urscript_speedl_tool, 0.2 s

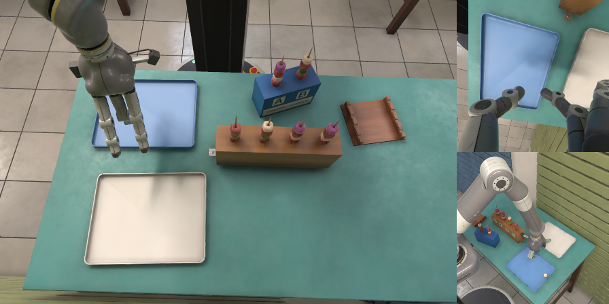R -227 578 347, 1 100 -5, 17 -5 -98, 30, tips 0 -28 176, 30 122 160, 0 26 178, -30 122 159. Base. Camera 1512, 1 93 37, 100 -1 0

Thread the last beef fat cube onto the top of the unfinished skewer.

speedl(in_tool([-0.183, -0.094, 0.106, 0.00, 0.01, 0.02]), a=5)
rq_move(204)
set_thumb([0.000, 0.000, 0.000])
set_index([0.000, 0.000, 0.000])
set_middle([0.000, 0.000, 0.000])
set_ring([0.000, 0.000, 0.000])
set_base([0.000, 0.000, 0.00])
